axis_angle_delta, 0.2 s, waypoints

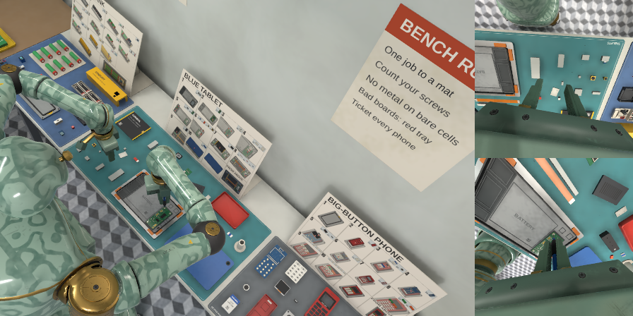R 434 -54 69, -9 -15 -99, 86 -51 0, 11. L 406 210 85, 0 0 -100, 18 98 0, 43. Base. Camera 57 -499 1282, 48 27 -84, 68 -72 15

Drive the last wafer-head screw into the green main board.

right position: 0.1 -0.1 -0.2; rotation: 0.00 0.00 -1.00 10.0; gripper: 0.0
left position: 0.1 0.0 0.0
base: 0.0 0.0 0.0
